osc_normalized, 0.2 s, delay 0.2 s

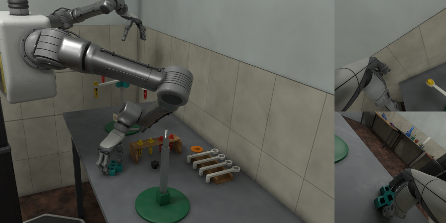R 271 -242 21, 0 0 -100, -98 -19 0, 46, tips 13 18 134, 25 80 136, 7 80 135, -11 43 71. L 659 231 432, 0 0 -100, -100 0 0, 104, tips 9 10 133, 25 -112 135, 7 -113 135, -11 -113 131. Base. Camera -200 -1175 705, 57 72 -39, 80 -60 5

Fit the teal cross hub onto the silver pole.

[0.006, -0.028, 0.186, 0.000, 0.001, -0.034, 0.46, 0.002, 0.006, -0.002, -0.002, -0.022, -0.007, -0.001, -0.022, -0.008, 0.000, -0.001, -0.017, 0.000, 0.000, 0.000, 0.000, 0.000, 0.000, -1.00, 0.000, 0.000, 0.000, 0.000, 0.000, 0.000, 0.000, 0.000, 0.000, 0.000, 0.000, 0.000, 0.000, 0.000, 0.000]
